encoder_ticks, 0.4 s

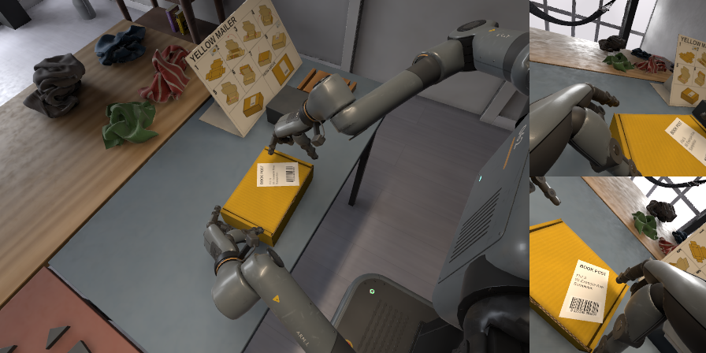R joints 34 58 -57 126 31 -73 61, 506 -120 130, -9 -4 -99, 97 20 -10, 70, tips 17 -13 122, 29 105 124, 6 44 75, -13 41 67. L joints -10 14 -12 119 37 -51 37, 521 115 108, 12 -77 -63, -99 -15 0, 71, tips 16 13 122, 29 -106 124, 6 -44 75, -13 -40 67. Torso joints 730. Base. Camera 230 311 794, 37 -41 -83, -83 -55 -10
2432,2703,1405,3481,2398,1214,2739,70,17,-13,122,29,105,124,6,44,75,-13,41,67,1938,2210,1910,3407,2464,1464,2468,71,16,13,122,29,-106,124,6,-44,75,-13,-40,67,730,0,0,2048

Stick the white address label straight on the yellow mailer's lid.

2411,2715,1382,3478,2380,1337,2640,45,17,5,119,27,87,121,6,44,75,-13,41,67,1958,2197,1853,3389,2376,1459,2537,54,16,2,124,28,-92,125,6,-44,75,-13,-40,67,730,0,0,2048
